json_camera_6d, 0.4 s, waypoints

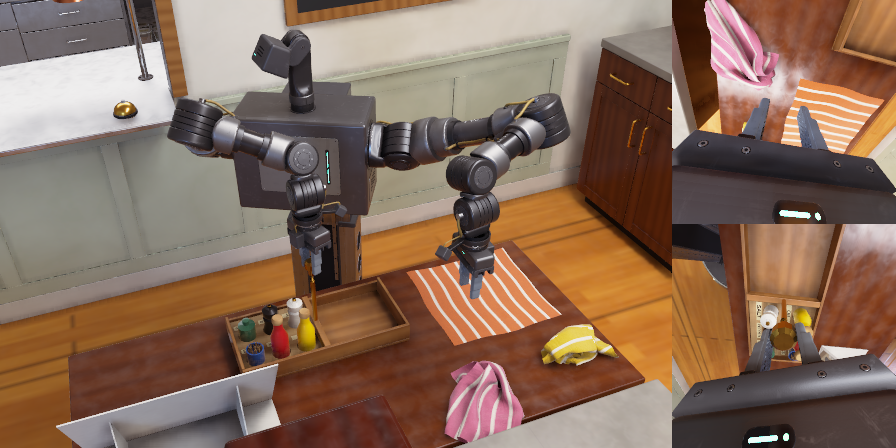R -60 99 1675, 4 82 57, 62 43 -65, 32. L 302 142 1572, 4 82 58, -32 -53 78, 40. Base. Camera 1272, -4 -82 -57
{"right": {"position": [-0.060, 0.099, 1.675], "rotation": [0.781, -0.384, 0.493, 0.624, 0.427, -0.655], "gripper": 0.032}, "left": {"position": [0.302, 0.142, 1.572], "rotation": [-0.946, 0.217, -0.240, -0.321, -0.535, 0.781], "gripper": 0.040}, "base": [0.000, 0.000, 0.000]}

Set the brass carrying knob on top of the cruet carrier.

{"right": {"position": [-0.060, 0.101, 1.677], "rotation": [0.781, -0.384, 0.493, 0.624, 0.426, -0.655], "gripper": 0.000}, "left": {"position": [0.302, 0.141, 1.572], "rotation": [-0.946, 0.217, -0.240, -0.321, -0.535, 0.782], "gripper": 0.040}, "base": [0.000, 0.000, 0.000]}
